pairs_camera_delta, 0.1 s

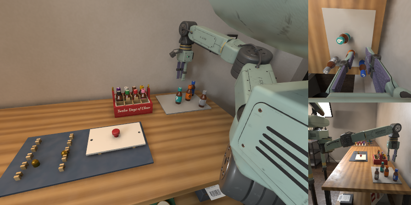R 159 -151 817, -4 87 49, -30 -48 82, 30. Base. Camera 418, 3 -87 -50

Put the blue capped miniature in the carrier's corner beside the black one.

position x=+50 y=-4 z=+26 rotation rx=+0.1 ry=+1.0 rz=+0.4 | base forward=+0 left=+0 turn_left=+0.0
